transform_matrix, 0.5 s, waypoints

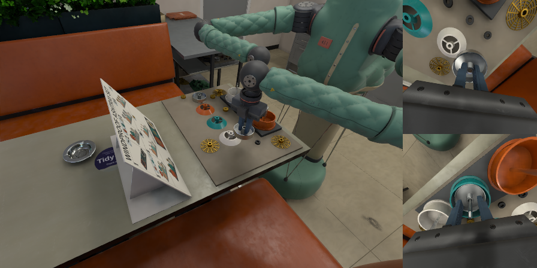R 594 -72 824, -1 0 -100, 50 87 -1, 34. L 788 82 864, 0 1 -100, -24 97 1, 16. Base. Camera 1241 450 1351, -43 -60 -68, -82 57 1
right matrix: -0.866 0.500 -0.006 0.594 0.500 0.866 -0.003 -0.072 0.004 -0.005 -1.000 0.824; gripper: 0.034
left matrix: -0.971 -0.240 0.003 0.788 -0.240 0.971 0.007 0.082 -0.004 0.006 -1.000 0.864; gripper: 0.016
base: 0.000 0.000 0.000

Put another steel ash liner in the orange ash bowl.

right matrix: -0.866 0.500 -0.005 0.614 0.500 0.866 -0.002 -0.104 0.004 -0.004 -1.000 0.898
left matrix: -0.971 -0.240 -0.005 0.669 -0.240 0.971 0.005 0.052 0.004 0.006 -1.000 0.904; gripper: 0.000
